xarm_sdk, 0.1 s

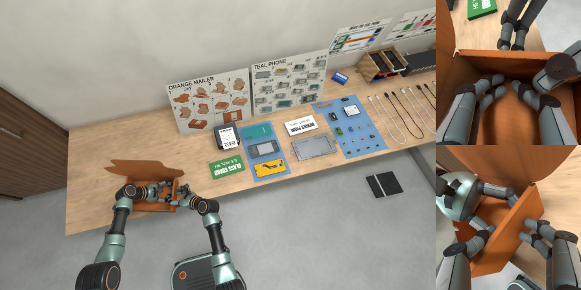R 555 -27 58, 50 66 -56, 45 -75 -48, 41, tips 0 -28 145, 12 34 146, -12 25 144. L 585 -9 24, 6 -63 -78, -97 16 -20, 8, tips 0 12 145, 12 -15 147, -12 -10 146. Base. Camera 317 -220 1094, 39 -7 -92, -23 -97 -3
right.set_servo_cartesian([555.2, -27.0, 58.0, -139.6, -42.3, 1.4])
right.set_gripper_position(273)
right.move_thumb(0.0, -27.9, 145.2)
right.move_index(11.5, 34.4, 146.1)
right.move_middle(-11.5, 25.0, 144.0)
left.set_servo_cartesian([584.9, -8.8, 23.6, -165.4, -36.7, -108.0])
left.set_gripper_position(54)
left.move_thumb(0.0, 12.5, 145.5)
left.move_index(11.5, -14.9, 146.8)
left.move_middle(-11.5, -10.4, 146.3)
base.move(0.0, 0.0, 0.0)

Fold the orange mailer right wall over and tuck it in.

right.set_servo_cartesian([556.8, -10.9, 52.1, -137.3, -42.1, 1.8])
right.set_gripper_position(168)
right.move_thumb(0.0, -22.6, 144.3)
right.move_index(11.5, 26.3, 146.0)
right.move_middle(-11.5, 20.4, 145.3)
left.set_servo_cartesian([574.4, -32.9, 25.8, -166.3, -38.0, -109.6])
left.set_gripper_position(2)
left.move_thumb(0.0, 12.2, 146.1)
left.move_index(11.5, 3.0, 141.3)
left.move_middle(-11.5, -11.4, 146.8)
